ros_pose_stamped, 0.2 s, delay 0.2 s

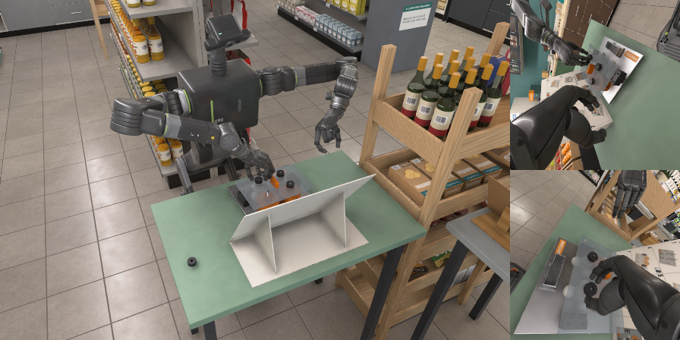R 377 -17 109, 0 -1 -100, 30 96 -1, 33, tips 15 23 124, 24 71 125, 7 71 125, -10 41 64, -22 40 58. L 418 258 173, 48 4 -88, 6 99 8, 45, tips 15 -17 124, 24 -76 125, 6 -77 125, -10 -40 66, -21 -39 59. Base. Camera 1319 -509 992, -70 35 -63, 46 89 -1
right_pose: {position: {x: 0.3767, y: -0.0170, z: 0.1091}, orientation: {x: 0.149, y: 0.989, z: -0.003, w: 0.002}}
right_gripper: {position: 0.0328}
right_thumb: {thumb_x: 0.0151, thumb_y: 0.0230, thumb_z: 0.1242}
right_index: {index_x: 0.0241, index_y: 0.0711, index_z: 0.1253}
right_middle: {middle_x: 0.0065, middle_y: 0.0706, middle_z: 0.1253}
right_ring: {ring_x: -0.0098, ring_y: 0.0407, ring_z: 0.0638}
right_little: {little_x: -0.0217, little_y: 0.0398, little_z: 0.0580}
left_pose: {position: {x: 0.4175, y: 0.2580, z: 0.1726}, orientation: {x: 0.042, y: 0.967, z: 0.033, w: 0.248}}
left_gripper: {position: 0.0448}
left_thumb: {thumb_x: 0.0150, thumb_y: -0.0170, thumb_z: 0.1240}
left_index: {index_x: 0.0241, index_y: -0.0764, index_z: 0.1251}
left_middle: {middle_x: 0.0063, middle_y: -0.0772, middle_z: 0.1255}
left_ring: {ring_x: -0.0098, ring_y: -0.0403, ring_z: 0.0659}
left_little: {little_x: -0.0210, little_y: -0.0392, little_z: 0.0593}
base: {forward: 0.0000, left: 0.0000, turn_left: 0.000}

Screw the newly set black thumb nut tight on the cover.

right_pose: {position: {x: 0.3781, y: -0.0183, z: 0.1078}, orientation: {x: -0.199, y: 0.980, z: -0.003, w: 0.000}}
right_thumb: {thumb_x: 0.0149, thumb_y: 0.0229, thumb_z: 0.1242}
right_index: {index_x: 0.0241, index_y: 0.0712, index_z: 0.1252}
right_ring: {ring_x: -0.0098, ring_y: 0.0408, ring_z: 0.0651}
right_little: {little_x: -0.0213, little_y: 0.0394, little_z: 0.0592}
left_pose: {position: {x: 0.4181, y: 0.2573, z: 0.1723}, orientation: {x: 0.042, y: 0.967, z: 0.034, w: 0.247}}
left_thumb: {thumb_x: 0.0149, thumb_y: -0.0174, thumb_z: 0.1240}
left_index: {index_x: 0.0242, index_y: -0.0759, index_z: 0.1251}
left_middle: {middle_x: 0.0063, middle_y: -0.0772, middle_z: 0.1254}
left_ring: {ring_x: -0.0099, ring_y: -0.0401, ring_z: 0.0651}
left_little: {little_x: -0.0207, little_y: -0.0392, little_z: 0.0594}
base: {forward: -0.0001, left: -0.0002, turn_left: 0.000}
